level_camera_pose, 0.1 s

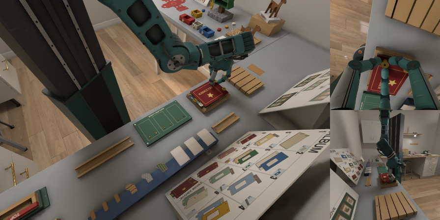R 234 550 552, 0 100 -1, 37 -1 -93, 22, tips 0 -19 152, 16 9 152, -17 10 152. Base. Camera 607, -1 82 57, 100 1 0
R559638388500600499537499407022t500500500i500500500m500500500 B500500500

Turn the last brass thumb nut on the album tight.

R559638388500600500578500437024t500499500i501501500m499501500
